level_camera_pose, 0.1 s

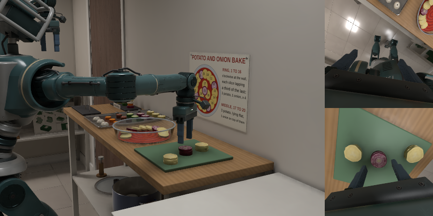R 82 347 1215, -1 100 -1, -46 -2 -89, 66. L -503 31 1565, 0 100 0, 71 0 -70, 110. Base. Camera 420, 0 19 98, 100 0 0
R521587554499600499454498411066 L374508641500600500571500430110 B500500500

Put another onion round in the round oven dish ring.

R521589554499600499454499411066
